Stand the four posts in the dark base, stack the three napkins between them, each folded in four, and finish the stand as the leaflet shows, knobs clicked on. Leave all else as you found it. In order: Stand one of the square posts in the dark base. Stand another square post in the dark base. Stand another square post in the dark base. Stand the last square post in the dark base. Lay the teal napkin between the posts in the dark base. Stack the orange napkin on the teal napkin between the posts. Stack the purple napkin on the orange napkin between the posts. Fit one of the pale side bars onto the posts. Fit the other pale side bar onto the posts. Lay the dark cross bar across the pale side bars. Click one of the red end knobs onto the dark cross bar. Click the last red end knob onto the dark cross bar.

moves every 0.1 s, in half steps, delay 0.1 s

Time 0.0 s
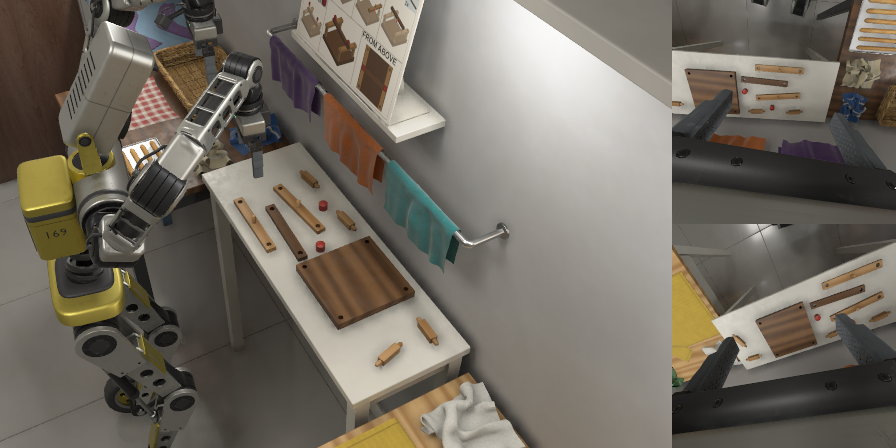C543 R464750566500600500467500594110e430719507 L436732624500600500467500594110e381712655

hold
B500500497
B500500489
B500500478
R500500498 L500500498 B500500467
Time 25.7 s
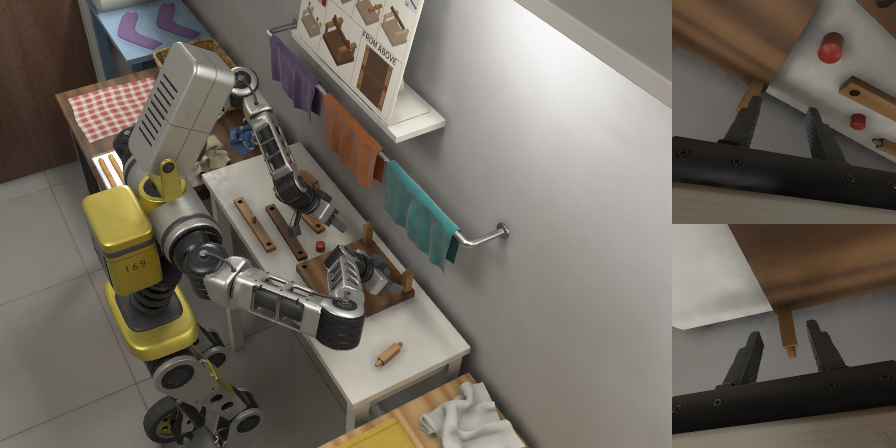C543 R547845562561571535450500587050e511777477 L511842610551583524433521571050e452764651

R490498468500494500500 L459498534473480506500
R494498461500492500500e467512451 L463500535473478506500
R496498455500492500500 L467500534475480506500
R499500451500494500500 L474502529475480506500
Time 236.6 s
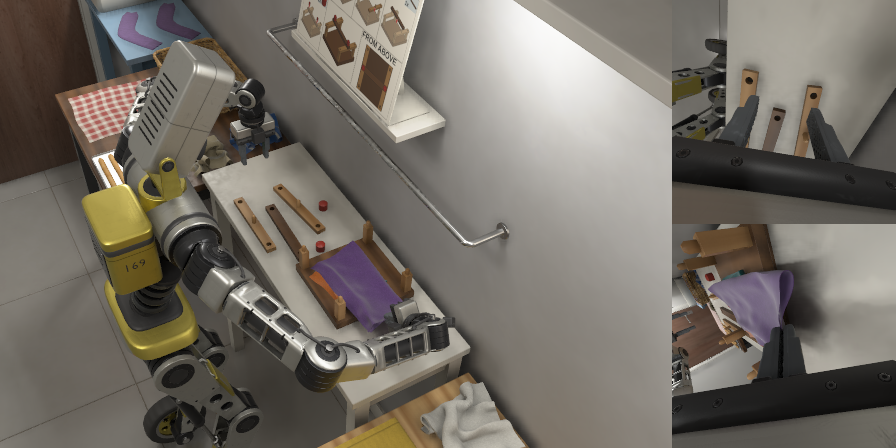C543 R542850539463562569530578445002e502795466 L455832663499600499588501547055e388793683

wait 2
R502500498
R503498496500500502500
R503496494500498502500
R503492494
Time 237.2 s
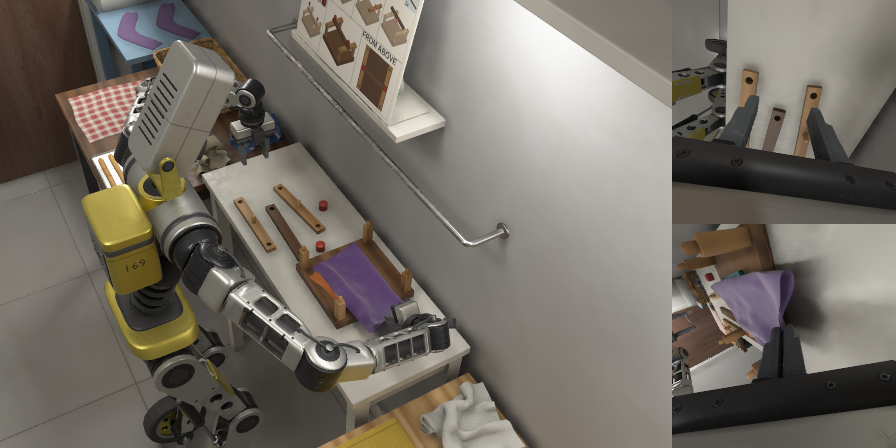C543 R542850538463562569529579445002e502795467 L455832663499600499588501547055e388793683

R502488498
R497484504
R495478507
R494474511
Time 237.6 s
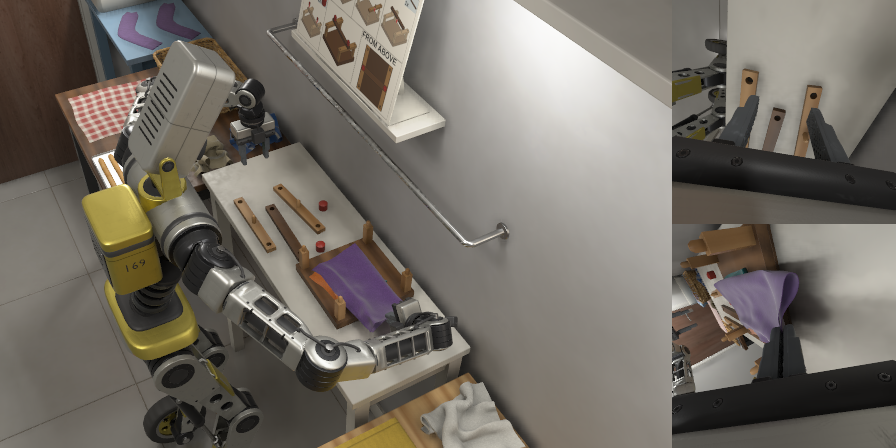C543 R542848538462562569529579446002e502794466 L455832663499600499588501547055e388793683

R492472513496500499500
R492472513492500497500
R492472513489500494500
R492472515485500492500
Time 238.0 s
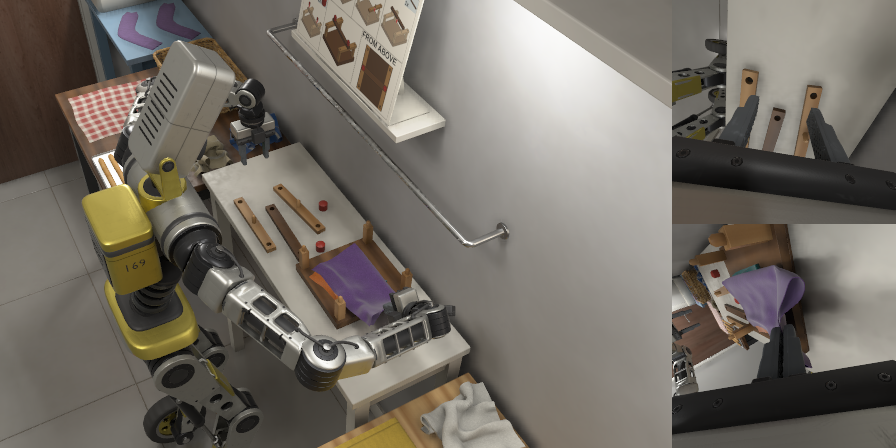C543 R541842540463564567530577443002e502792465 L455832663499600499588501547055e388793683

R489470519481500489500
R489470521481500489500
R489472521481500489500
R487474522481500489500
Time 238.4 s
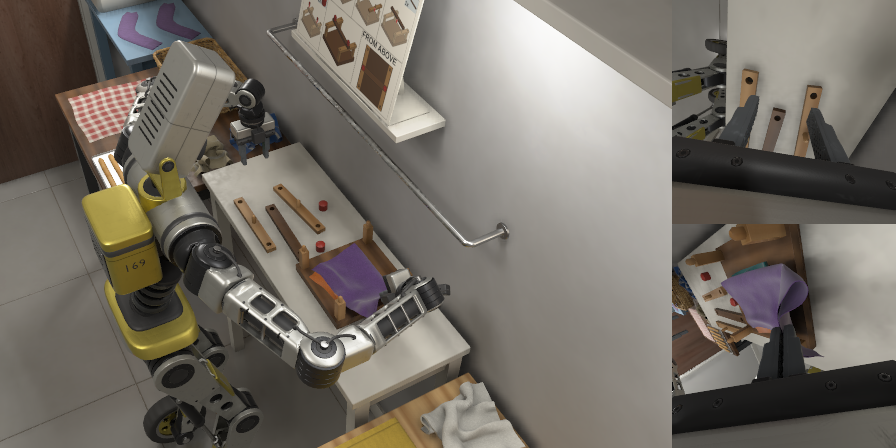C543 R539835544468575558535566434002e502788465 L455832663499600499588501547055e388793683

R487478522479500489500e514480514
R487482522477500489500e516484518
R487486522475500488500e519486523
R484488524476498486500e520490527
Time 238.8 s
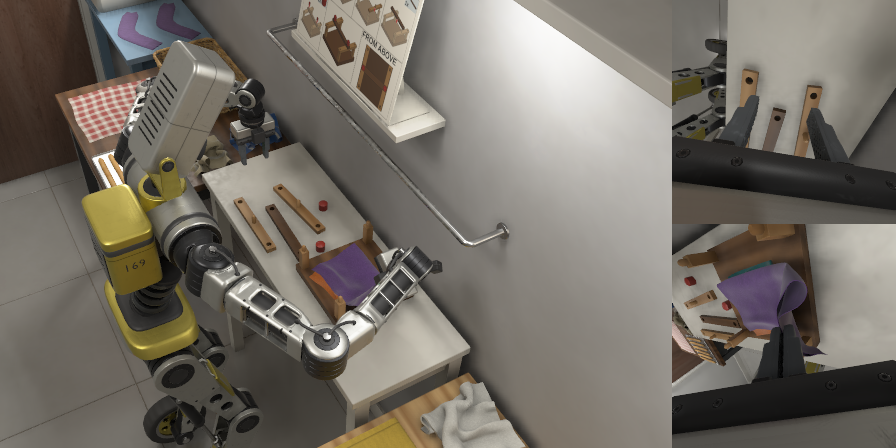C543 R536830549475585546540552425002e505785467 L455831663499600499588501547055e388793683

R484486526474498486500
R484486528474500486500
R484488528474500486500
R484490526474500486500
